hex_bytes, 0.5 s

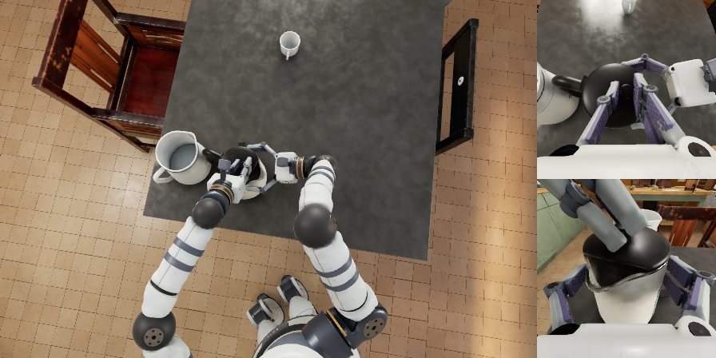R -60 950 204, -95 32 6, 6 0 100, 111. L -77 888 199, 26 72 64, 96 -17 -20, 22. Camera 1878, 0 98 18, 100 0 0

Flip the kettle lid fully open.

80080080080B7EF7FE2068397EC7C67487CF747FFE
